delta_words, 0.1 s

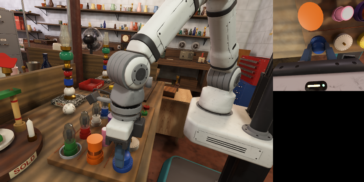R -10 284 284, 0 100 0, 25 0 97, 36. Camera 340, 3 35 94, 100 -9 0

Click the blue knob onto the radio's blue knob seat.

R up 3 open 11
